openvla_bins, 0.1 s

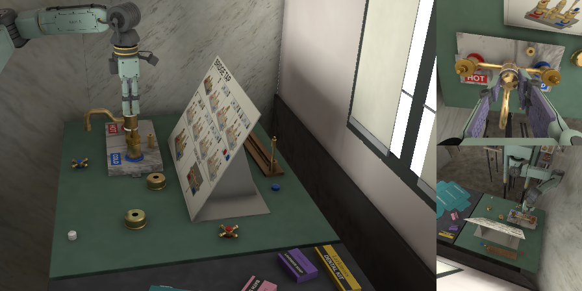R -247 -112 1408, -2 89 46, 33 44 -83, 30. Base. Camera 1456, 2 -89 -46

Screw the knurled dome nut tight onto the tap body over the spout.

128 128 128 127 158 144 47 128 128 128
